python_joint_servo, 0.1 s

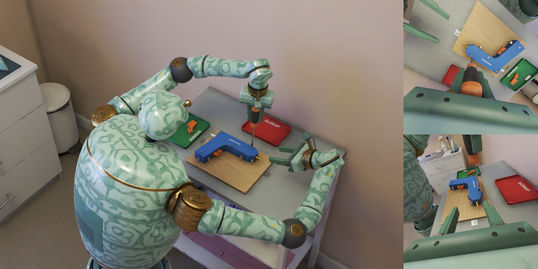R joints 84 45 -53 80 -80 105 -105, 569 -163 119, -25 88 -41, 96 27 -1, 56. L joints 129 -1 -86 60 -120 129 53, 570 -35 203, 0 0 -100, -58 82 0, 29. Torso joints 153. Base. Camera -445 -1040 1514, 43 56 -70, 79 -61 0
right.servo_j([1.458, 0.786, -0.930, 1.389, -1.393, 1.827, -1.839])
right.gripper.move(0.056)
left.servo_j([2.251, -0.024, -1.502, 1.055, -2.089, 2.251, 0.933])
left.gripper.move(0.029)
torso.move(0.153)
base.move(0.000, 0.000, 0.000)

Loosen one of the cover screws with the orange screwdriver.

right.servo_j([1.457, 0.785, -0.931, 1.388, -1.393, 1.827, -1.840])
left.servo_j([2.282, -0.030, -1.559, 1.043, -2.005, 2.203, 0.431])
left.gripper.move(0.000)
